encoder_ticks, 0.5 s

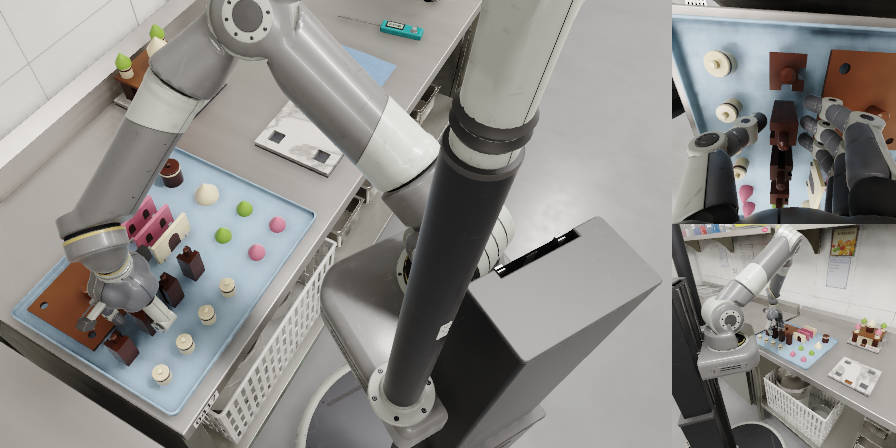R joints -23 50 44 108 -65 51 51, 339 439 57, 0 0 -100, 85 53 0, 45, tips 0 -36 176, 30 33 178, 0 33 178, -30 33 178. Torso joints 890. Base. Camera -227 360 1031, 49 -28 -83, -49 -87 1
1789,2622,2553,3279,1310,2630,2634,45,0,-36,176,30,33,178,0,33,178,-30,33,178,890,0,0,2048

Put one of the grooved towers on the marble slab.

1789,2620,2553,3281,1309,2628,2636,38,0,-31,176,30,29,178,0,29,178,-30,29,178,890,0,0,2048
